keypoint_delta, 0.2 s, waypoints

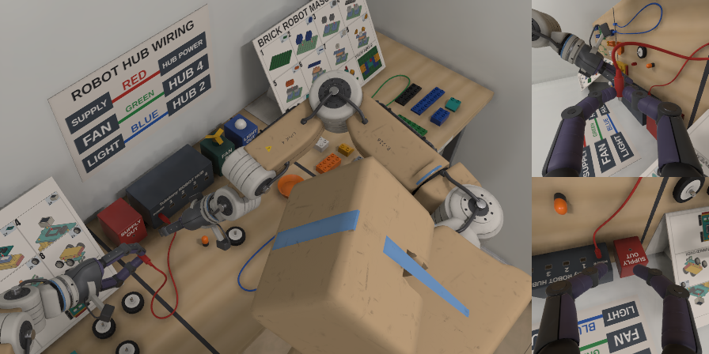R -202 1026 679, -62 74 25, -64 -29 -71, 32, tips 0 -24 146, 0 24 147. L -249 941 548, 62 41 67, -31 91 -27, 6, tips 0 11 146, 0 -12 146. Base. Camera 1152, 0 78 62, 100 1 0

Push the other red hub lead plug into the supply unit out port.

R522458463497500498492492493t500499500i500500500 L514513516501495502497506499t500490496i500514494 B500500500
